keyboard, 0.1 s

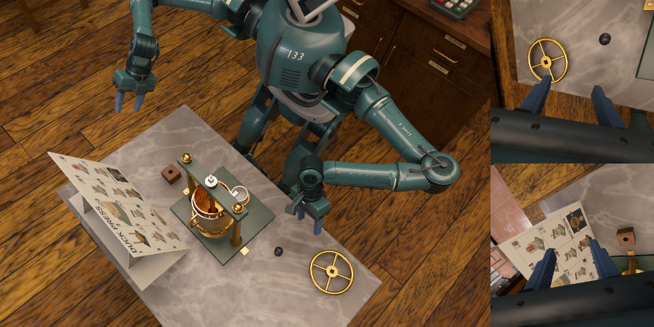R -323 909 722, -36 87 -34, 75 49 45, 50. L 225 1014 399, 13 94 -31, -54 33 77, 60. Base. Camera 1178, 3 86 51, 100 -4 0

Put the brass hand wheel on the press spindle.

L> d9 f9 s8 k2 q8 j3
